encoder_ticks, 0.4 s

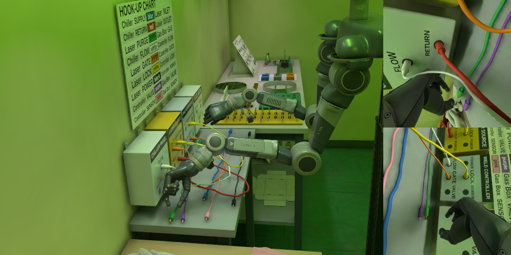R joints 29 17 -24 90 22 -44 -71, 619 -260 92, 62 -41 -67, 65 75 13, 17, tips 15 24 124, 15 70 125, 6 43 74, -10 40 66, -21 39 59. L joints 5 28 2 70 -39 -52 -10, 621 387 53, 4 71 -71, -100 0 -6, 10, tips 15 -29 124, 15 -64 125, 6 -44 74, -10 -40 66, -22 -39 59. Torso joints 648. Base. Camera 266 1499 730, 23 -91 -34, -97 -21 -8
2375,2245,1773,3073,2297,1546,1238,17,15,24,124,15,70,125,6,43,74,-10,40,66,-21,39,59,2101,2369,2067,2840,1601,1455,1938,10,15,-29,124,15,-64,125,6,-44,74,-10,-40,66,-22,-39,59,648,0,0,2048

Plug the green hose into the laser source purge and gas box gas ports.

2353,2260,1768,2976,2299,1639,1238,17,14,24,124,15,69,125,6,43,74,-10,40,66,-21,39,59,2101,2369,2066,2841,1601,1455,1937,10,15,-29,124,15,-65,125,6,-44,74,-10,-40,66,-21,-39,59,648,0,0,2048
